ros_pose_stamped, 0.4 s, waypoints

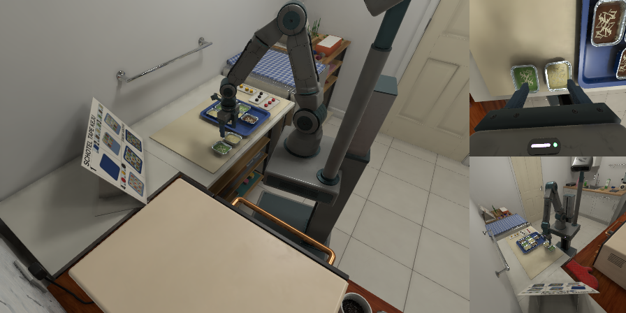R 406 45 97, -1 -1 -100, -24 -97 2, 79. Base. Camera 26 967 872, 25 -68 -69, -93 -38 3
pose: {position: {x: 0.4058, y: 0.0447, z: 0.0973}, orientation: {x: 0.993, y: -0.120, z: -0.004, w: 0.007}}
gripper: {position: 0.0788}
base: {forward: 0.0000, left: 0.0000, turn_left: 0.000}

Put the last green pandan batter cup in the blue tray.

pose: {position: {x: 0.4147, y: 0.1059, z: 0.0948}, orientation: {x: 0.993, y: -0.120, z: -0.004, w: 0.004}}
base: {forward: -0.0001, left: 0.0000, turn_left: 0.000}
